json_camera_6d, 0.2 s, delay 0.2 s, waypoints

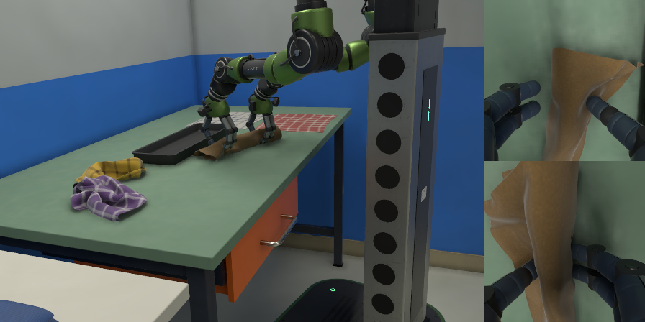R 68 -78 1608, 5 96 28, 72 16 -67, 22, tips 0 -27 144, 12 12 146, -12 12 146. L -69 -54 1470, 9 96 25, -80 -8 59, 46, tips 0 31 145, 12 -32 146, -12 -32 146. Base. Camera 1204, -5 -96 -28
{"right": {"position": [0.068, -0.078, 1.608], "rotation": [0.690, -0.240, 0.683, 0.722, 0.162, -0.673], "gripper": 0.022, "thumb": [0.000, -0.027, 0.144], "index": [0.012, 0.012, 0.146], "middle": [-0.012, 0.012, 0.146]}, "left": {"position": [-0.069, -0.054, 1.470], "rotation": [-0.590, 0.260, -0.764, -0.802, -0.078, 0.593], "gripper": 0.046, "thumb": [0.000, 0.031, 0.145], "index": [0.012, -0.032, 0.146], "middle": [-0.012, -0.032, 0.146]}, "base": [0.000, 0.000, 0.000]}

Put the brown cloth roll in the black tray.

{"right": {"position": [0.069, -0.076, 1.608], "rotation": [0.690, -0.240, 0.683, 0.722, 0.158, -0.674], "gripper": 0.007, "thumb": [0.000, -0.020, 0.143], "index": [0.012, 0.006, 0.145], "middle": [-0.012, 0.008, 0.144]}, "left": {"position": [-0.066, -0.065, 1.473], "rotation": [-0.618, 0.253, -0.745, -0.783, -0.109, 0.612], "gripper": 0.035, "thumb": [0.000, 0.027, 0.144], "index": [0.012, -0.027, 0.146], "middle": [-0.012, -0.028, 0.146]}, "base": [-0.001, 0.000, 0.000]}
